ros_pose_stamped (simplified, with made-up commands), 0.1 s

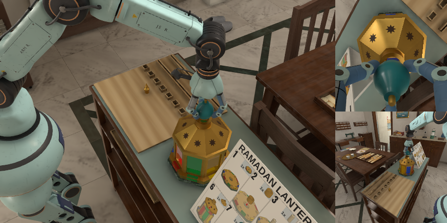R 478 -331 256, 0 -1 -100, 99 15 0, 42, tips 0 -28 146, 25 15 146, -27 15 147. Base. Camera 29 -915 1052, 33 59 -74, 87 -50 -1
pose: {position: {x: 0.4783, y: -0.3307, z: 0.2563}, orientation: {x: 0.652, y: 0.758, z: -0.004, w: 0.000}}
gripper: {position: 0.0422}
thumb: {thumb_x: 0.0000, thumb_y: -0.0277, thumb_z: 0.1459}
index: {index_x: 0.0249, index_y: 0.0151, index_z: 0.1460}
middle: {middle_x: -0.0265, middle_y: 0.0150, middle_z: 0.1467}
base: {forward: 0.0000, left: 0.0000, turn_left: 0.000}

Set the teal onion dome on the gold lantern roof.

pose: {position: {x: 0.4785, y: -0.3293, z: 0.2520}, orientation: {x: 0.652, y: 0.758, z: -0.005, w: 0.003}}
gripper: {position: 0.0273}
thumb: {thumb_x: -0.0010, thumb_y: -0.0146, thumb_z: 0.1409}
index: {index_x: 0.0032, index_y: 0.0066, index_z: 0.1370}
middle: {middle_x: -0.0026, middle_y: 0.0037, middle_z: 0.1366}
base: {forward: -0.0001, left: -0.0002, turn_left: 0.000}
